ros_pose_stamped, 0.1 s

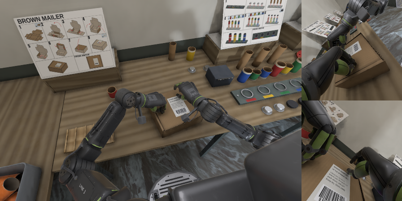R 512 -42 115, 62 16 -77, 74 21 64, 9, tips 15 30 124, 15 65 126, 6 43 74, -10 40 66, -21 39 60. L 431 63 94, 4 -22 -98, -19 96 -22, 0, tips 15 -47 120, 23 -49 125, 4 -44 122, -10 -43 56, -22 -42 51. Base. Camera 83 173 686, 58 -10 -81, -21 -98 -3
right_pose: {position: {x: 0.5121, y: -0.0421, z: 0.1151}, orientation: {x: 0.570, y: 0.747, z: 0.268, w: 0.212}}
right_gripper: {position: 0.0092}
right_thumb: {thumb_x: 0.0151, thumb_y: 0.0297, thumb_z: 0.1243}
right_index: {index_x: 0.0151, index_y: 0.0645, index_z: 0.1258}
right_middle: {middle_x: 0.0064, middle_y: 0.0433, middle_z: 0.0738}
right_ring: {ring_x: -0.0099, ring_y: 0.0403, ring_z: 0.0660}
right_little: {little_x: -0.0211, little_y: 0.0394, little_z: 0.0595}
left_pose: {position: {x: 0.4310, y: 0.0633, z: 0.0939}, orientation: {x: -0.096, y: 0.989, z: -0.110, w: 0.011}}
left_gripper: {position: 0.0000}
left_thumb: {thumb_x: 0.0149, thumb_y: -0.0473, thumb_z: 0.1199}
left_index: {index_x: 0.0232, index_y: -0.0487, index_z: 0.1248}
left_middle: {middle_x: 0.0041, middle_y: -0.0441, middle_z: 0.1221}
left_ring: {ring_x: -0.0098, ring_y: -0.0434, ring_z: 0.0558}
left_little: {little_x: -0.0221, little_y: -0.0422, little_z: 0.0508}
base: {forward: 0.0000, left: 0.0000, turn_left: 0.000}

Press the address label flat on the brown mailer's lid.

right_pose: {position: {x: 0.5108, y: -0.0422, z: 0.0988}, orientation: {x: 0.574, y: 0.745, z: 0.267, w: 0.213}}
right_gripper: {position: 0.0093}
right_thumb: {thumb_x: 0.0153, thumb_y: 0.0295, thumb_z: 0.1242}
right_index: {index_x: 0.0149, index_y: 0.0649, index_z: 0.1257}
right_middle: {middle_x: 0.0063, middle_y: 0.0434, middle_z: 0.0738}
right_ring: {ring_x: -0.0099, ring_y: 0.0402, ring_z: 0.0656}
right_little: {little_x: -0.0209, little_y: 0.0394, little_z: 0.0596}
left_pose: {position: {x: 0.4317, y: 0.0648, z: 0.0815}, orientation: {x: -0.097, y: 0.990, z: -0.101, w: 0.009}}
left_thumb: {thumb_x: 0.0159, thumb_y: -0.0513, thumb_z: 0.1179}
left_index: {index_x: 0.0222, index_y: -0.0437, index_z: 0.1228}
left_middle: {middle_x: 0.0051, middle_y: -0.0431, middle_z: 0.1221}
left_ring: {ring_x: -0.0108, ring_y: -0.0444, ring_z: 0.0538}
left_little: {little_x: -0.0221, little_y: -0.0432, little_z: 0.0488}
